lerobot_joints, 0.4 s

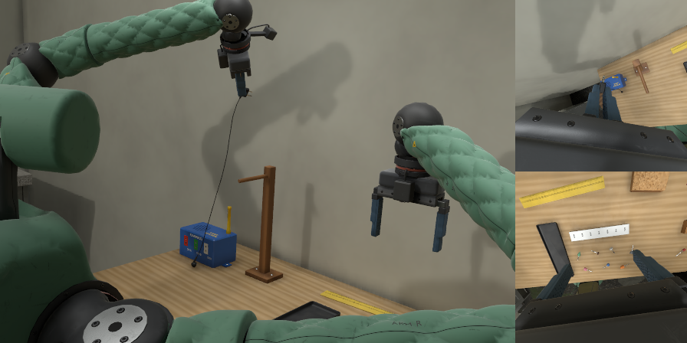R joints 110 64 -83 114 -71 109 -127, 641 -360 256, 0 0 -100, 0 -100 0, 110. L joints 134 34 -95 97 93 -103 13, 748 135 490, 50 24 -83, -56 -64 -53, 8. Torso joints 449. Camera -325 -720 579, 79 58 -21, 60 -80 5
{"right_j1.pos": 110.1, "right_j2.pos": 64.0, "right_j3.pos": -83.0, "right_j4.pos": 113.6, "right_j5.pos": -71.4, "right_j6.pos": 108.9, "right_j7.pos": -126.8, "right_grip.pos": 100, "left_j1.pos": 133.7, "left_j2.pos": 33.8, "left_j3.pos": -95.0, "left_j4.pos": 96.7, "left_j5.pos": 93.5, "left_j6.pos": -102.7, "left_j7.pos": 13.2, "left_grip.pos": 7, "t1.pos": 448.8}

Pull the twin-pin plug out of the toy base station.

{"right_j1.pos": 110.1, "right_j2.pos": 63.9, "right_j3.pos": -83.0, "right_j4.pos": 113.6, "right_j5.pos": -71.5, "right_j6.pos": 108.9, "right_j7.pos": -126.7, "right_grip.pos": 100, "left_j1.pos": 134.8, "left_j2.pos": 31.7, "left_j3.pos": -96.3, "left_j4.pos": 96.5, "left_j5.pos": 93.9, "left_j6.pos": -101.9, "left_j7.pos": 12.3, "left_grip.pos": 0, "t1.pos": 449.3}
